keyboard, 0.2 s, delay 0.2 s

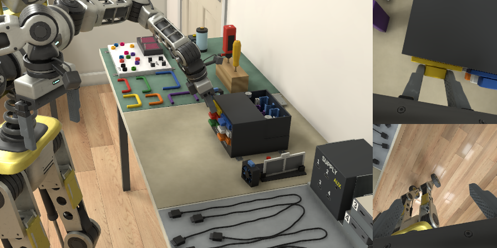R -251 518 866, 0 100 0, -51 0 -86, 110. L 87 815 1516, 37 93 10, 27 0 -96, 34. Base. Camera 931, 0 50 86, 100 -1 0

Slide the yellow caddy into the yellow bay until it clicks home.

L> z14
